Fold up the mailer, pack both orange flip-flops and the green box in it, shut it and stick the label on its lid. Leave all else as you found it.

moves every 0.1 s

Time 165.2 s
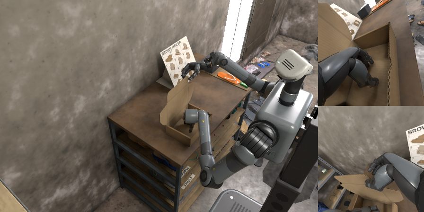C543 R540744572448542426420507560026t517526623i525568625m506568625r486568621e660764566 L546810534500600500494500400047t516487623i526423624m506423624r485422621e559778425

Lt501493500
Li500502500
hold
hold
R499501496501500501500t500504500i500496500m500495500r500495500
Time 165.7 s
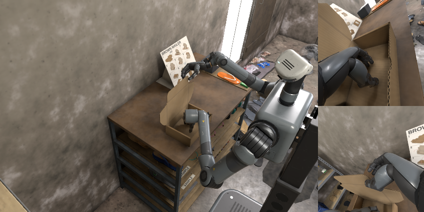C543 R539744572448542426420507560026t517526623i525568625m506568625r486568621e660764566 L546810534500600500495500400047t516487623i526423624m506423624r485422621e559778425

R499501490502500502500
R497501489i500495500m500494500r500495500
R494502492t500503500i500495500m500494500r500495500
R493502495t500503500i500495500m500494500r500495500
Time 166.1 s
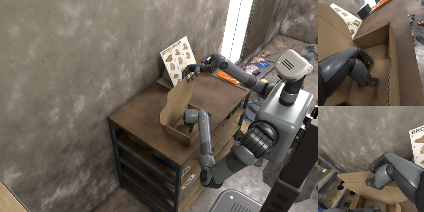C543 R539744567447543427420504560014t517530623i525562625m506560625r486561621e661766565 L546810534500600500495500400047t516487623i526423624m506423624r485422621e559778425

R494502497500500500500t500503500i500495500m500494499r500495500
R497502499501500502500t500503500i500495500m500494499r500495500
R500501500504500506500t500503500i500495500m500495500r500495500
R503502499509500512500t500503500i500495500m500496500r500495500
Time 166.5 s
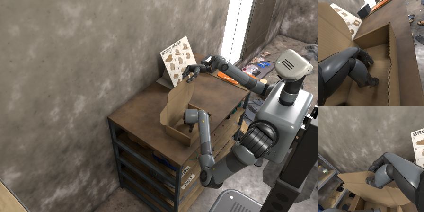C543 R538744566444543429420495560005t517534623i524556625m506554625r487555621e661767564 L546810534500600500495500400047t516487623i526423624m506423624r485422621e559778425

R506503496513500518500t500504500i499495500m500497500r500496500
R508505494517500524500t500504500
R509506493520500527500t499500500i500498499m500499500r500498500
R508508493519499526500t500509497i499492497m500498499r500495500
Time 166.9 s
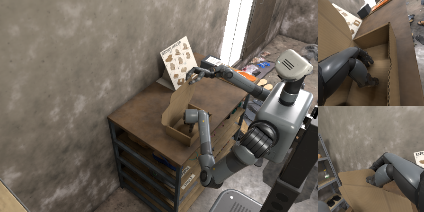C543 R542744563431539439428457554001t517536624i524555626m506552624r487552621e670773554 L546810534500600500495500400047t516487623i526423624m506423624r485422621e559778425

R506510494517499523500t502520492i499485493m500495497e520502490
R505510496515500521500t503528488i498480491m500493496e512504488
R504512497516500521500t502525488i498479490e496517472
R503514498517499523500t501524489i498476489m500494497e480526456
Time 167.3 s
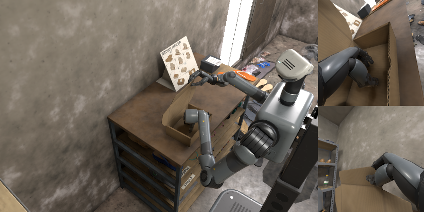C543 R546747560419526448452420536000t520541622i524558626m506549623r487547621e675777547 L546810534500600500495500400047t516486623i526423624m506423624r485422621e559778425

R503516499518499524500t500522490
R502519499520499528500t498520491e465518460
R501523500523499531500e468508483
R499524502524500533500i498474488m500492496e473498507
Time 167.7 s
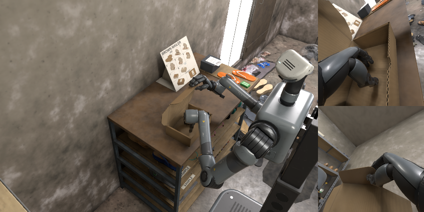C543 R548751558412508452485402510000t520542622i524558626m506552624r487547621e662785531 L546810534500600501495501400046t516486623i526422624m506423624r485422621e559778425

R497523505524500532500m500490495e469494516
R495521506522500530500i498476489m500489494r500494497e461492516
R494519506520499527500
R495516506517499522500
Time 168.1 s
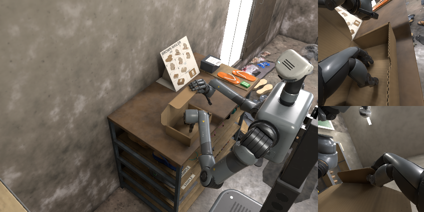C543 R547757558414483451531408477000t518541622i524555625m506552624r487549622e646781538 L546810534500600500495500400046t516486623i526422624m506423624r485422621e559778425

R495513506512500515500
R496510505507500507500
R498507504502499502500
hold
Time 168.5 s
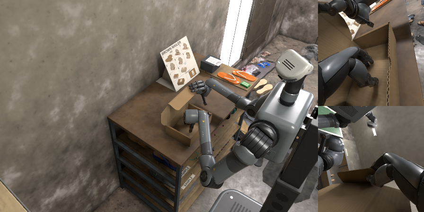C543 R547759559418475449545418466000t518540622i524555625m506552624r487549622e640778541 L546810534500600500495500400046t516486623i526422624m506423624r485422621e559778425

hold
R497502503500500500500
hold
hold
